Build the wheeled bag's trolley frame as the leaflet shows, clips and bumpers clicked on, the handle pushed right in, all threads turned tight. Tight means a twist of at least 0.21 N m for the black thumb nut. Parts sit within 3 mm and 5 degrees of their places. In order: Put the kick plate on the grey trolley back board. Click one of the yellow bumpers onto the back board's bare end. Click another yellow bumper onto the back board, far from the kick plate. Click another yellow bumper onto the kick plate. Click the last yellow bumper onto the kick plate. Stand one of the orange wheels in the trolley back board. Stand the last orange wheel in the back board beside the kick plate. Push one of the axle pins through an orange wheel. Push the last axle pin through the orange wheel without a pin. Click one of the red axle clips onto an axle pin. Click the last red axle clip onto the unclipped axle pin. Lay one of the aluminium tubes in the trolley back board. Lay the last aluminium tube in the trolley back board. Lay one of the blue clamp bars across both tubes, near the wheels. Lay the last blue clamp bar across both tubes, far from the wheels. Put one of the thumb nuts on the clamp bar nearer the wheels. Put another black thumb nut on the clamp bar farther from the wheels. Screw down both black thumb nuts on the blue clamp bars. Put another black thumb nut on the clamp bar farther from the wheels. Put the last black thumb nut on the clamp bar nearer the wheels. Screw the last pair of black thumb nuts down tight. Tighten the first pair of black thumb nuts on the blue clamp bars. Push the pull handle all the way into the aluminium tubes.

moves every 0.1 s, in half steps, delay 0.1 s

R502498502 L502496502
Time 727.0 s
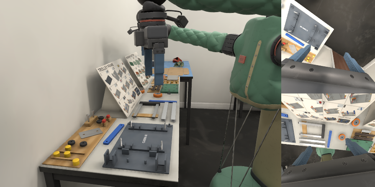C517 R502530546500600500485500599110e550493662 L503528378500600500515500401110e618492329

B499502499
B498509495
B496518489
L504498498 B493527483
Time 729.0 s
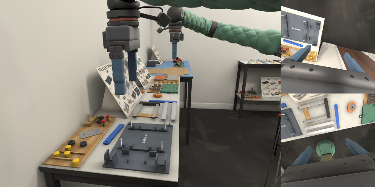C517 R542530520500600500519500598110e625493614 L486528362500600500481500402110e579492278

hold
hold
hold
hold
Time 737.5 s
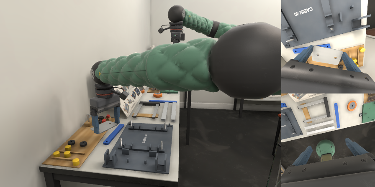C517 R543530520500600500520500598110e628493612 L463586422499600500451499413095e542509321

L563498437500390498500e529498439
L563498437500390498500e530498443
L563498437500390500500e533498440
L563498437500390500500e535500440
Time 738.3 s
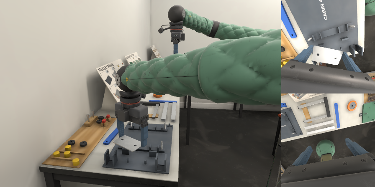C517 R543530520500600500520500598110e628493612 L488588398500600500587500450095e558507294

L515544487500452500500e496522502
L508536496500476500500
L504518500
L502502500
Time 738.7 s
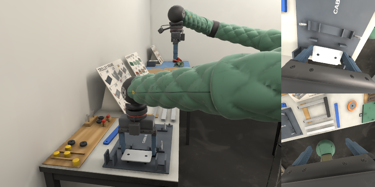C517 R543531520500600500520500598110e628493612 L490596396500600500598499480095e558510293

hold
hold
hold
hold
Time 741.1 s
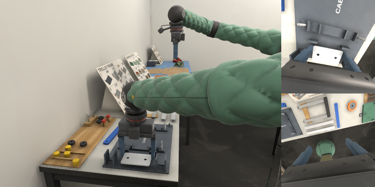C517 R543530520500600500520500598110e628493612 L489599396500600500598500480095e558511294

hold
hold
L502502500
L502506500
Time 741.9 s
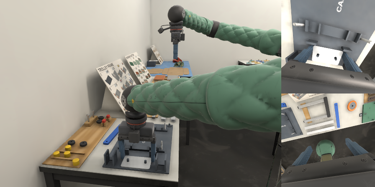C517 R543530520500600500520500598110e628493612 L489602396500600500598500479095e557512294

L502498500
hold
hold
L502494500
L502472500
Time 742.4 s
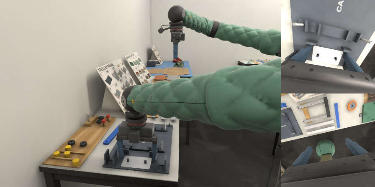C517 R543530520500600500520500598110e628493612 L489602396500600500598500480105e557513294

L498446500500498500460e498482504
L482418499500494500460e493470514
L458410498500488500460e487468523
L424432497500486500460e474484539
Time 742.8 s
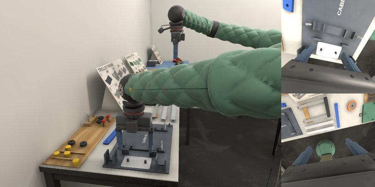C517 R543530520500600500520500598110e628493612 L487591396500600500598500482082e558509294

L396468495500484500460e461496558
L382492493500484500500e453506570
L380496493500486500500
L380496491500486502500
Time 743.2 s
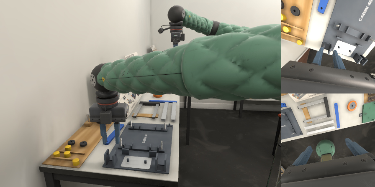C517 R543531520500600500520500598110e628493612 L465585395501600500600499494031e552506302

L383500491498486502500e450520590
L394518493498486502500e452530592
L410536496498486502500e456540590
L444548496500490502500e467542568
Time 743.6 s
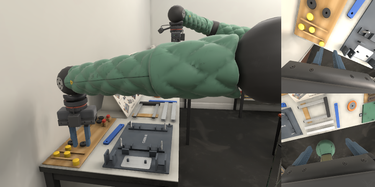C517 R543530520500600500520500598110e628493612 L442587393501600500600499503031e544508317

L478544497e480536541
L498528498e489524525
Le493516520
L502500500
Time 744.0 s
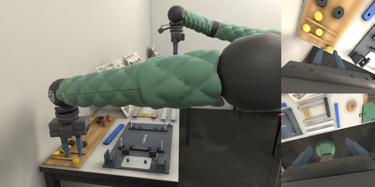C517 R543531520500600500520500598110e628492612 L437595393500600500600500507031e541513323

hold
hold
hold
hold
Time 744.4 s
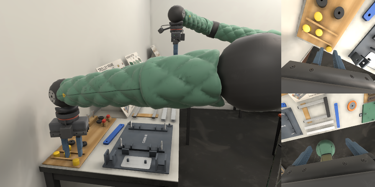C517 R543530520500600500520500598110e628493612 L436595393500600500600500507031e541513323

hold
L504496498
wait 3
L506510498
L508522498
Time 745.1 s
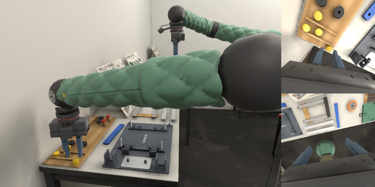C517 R543530520500600500520500598110e628493612 L437595393500600500600500507031e541513323

L508528498
L504524500
L504518498
L502510500500500500469
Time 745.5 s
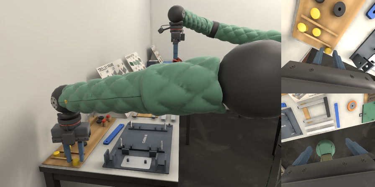C517 R543530520500600500520500598110e628493612 L437600393500600500600500507031e541516323

hold
L502498500
hold
L504492500
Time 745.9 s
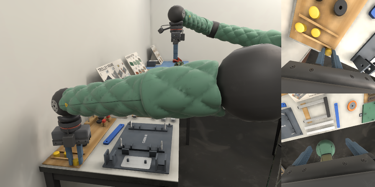C517 R543530520500600500520500598110e628493612 L437602393500600500600500507021e541517323

L506472506500502500500
L511452516500510500500
L532454553500538500500e491486524
L554472590500568500500e488488535
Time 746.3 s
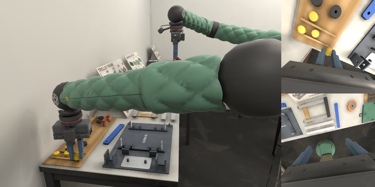C517 R543530520500600500520500598110e628493612 L439596395500600500600500501021e541515322

L567486613500588500500e482500545
L567492617500598500500e480508551
L569494615500602500500e480508553
L569492615500602500500e480508557
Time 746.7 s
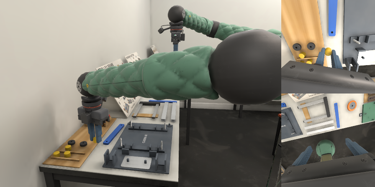C517 R543531520500600500520500598110e628493612 L452594418499600500581500441021e539512327

L569492615500602498500e479512565
L569492617500602498500e477512573
L569492615502602500500e479512571
L569492613502600500500e481510573
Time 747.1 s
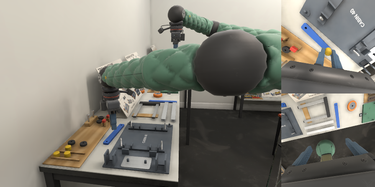C517 R543530520500600500520500598110e628493612 L466593442500600500521500402021e536512337

L565492607500590500500
L560494599500578500500
L543506570500550500500
L526516539502524500500
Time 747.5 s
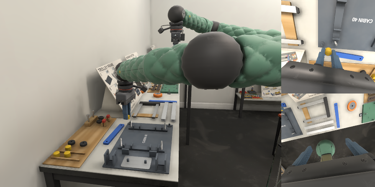C517 R543531520500600500520500598110e628493612 L478592464500600500462500408021e533512350

L513516515502508498500
L504508502
L502500498500500500500
Le497500518
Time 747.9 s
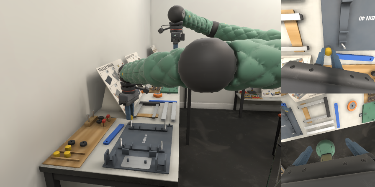C517 R543530520500600500520500598110e627493611 L480596467501600501456501410021e532515353

hold
hold
hold
hold
L500498496
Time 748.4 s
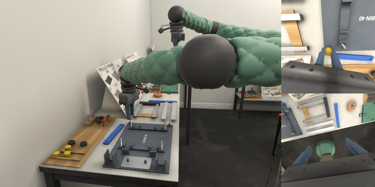C517 R543530520500600500520500598110e628493612 L480595467500600500456500410021e532513354

hold
hold
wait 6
L500500498
L500504498
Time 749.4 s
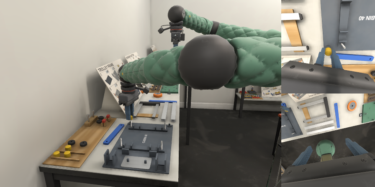C517 R543531520500600500520500598110e628493612 L480596467500600500456500410021e532514354

L500510498
L502512498
L502514498
L502512498
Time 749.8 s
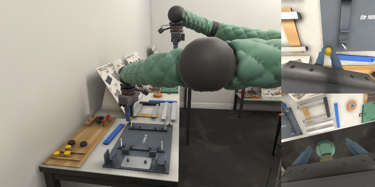C517 R543531520500600500520500598110e628493612 L480598467500600500456500410021e532515354

hold
L502500498
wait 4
L502496500
hold
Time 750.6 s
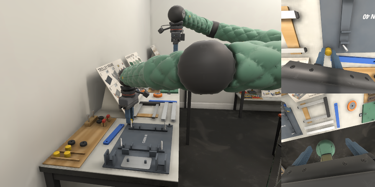C517 R543530520500600500520500598110e628493612 L480600467500600500456500410021e532516354

hold
hold
L502502498
L502508498
L502512498
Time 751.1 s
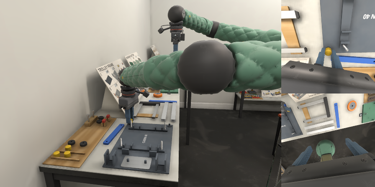C517 R543530520500600500520500598110e628493612 L480600467500600500456500410021e532517354

L502510498
L502514498
L502516498
L502516498498500500500
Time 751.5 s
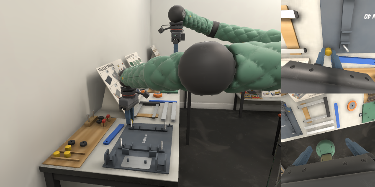C517 R543530520500600500520500598110e628493612 L480601467500600501456500410021e532517355

hold
hold
L502504498
L502496498
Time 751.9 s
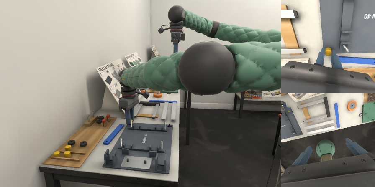C517 R543531520500600500520500598110e627493611 L480601467500600500456500410021e532517355

L502492498
L504490498
hold
hold
